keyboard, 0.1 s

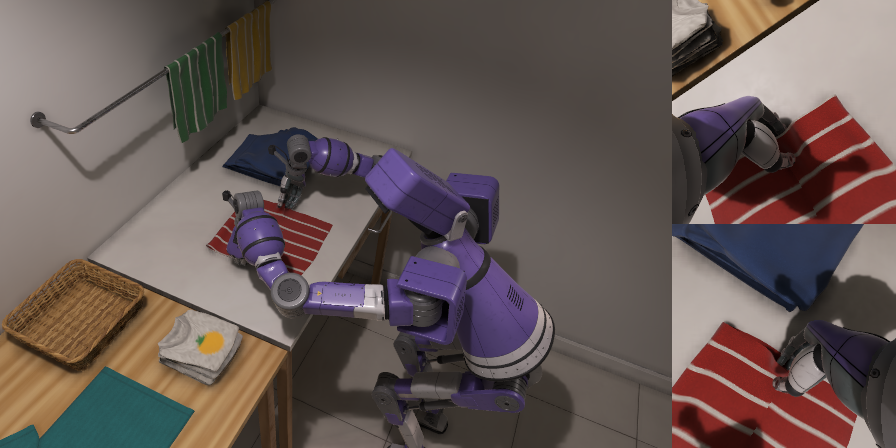R -113 1173 1325, -35 81 -48, 27 57 77, 20, tips 15 29 124, 21 64 125, 4 65 125, -12 65 122. L -212 1174 1118, 14 81 58, 42 -57 70, 20, tips 15 -29 124, 21 -64 125, 4 -65 125, -13 -65 121. Base. Camera 2032, 4 69 72, 100 -5 0

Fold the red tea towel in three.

R> d2 r2 w2 z2 L> r2 s3
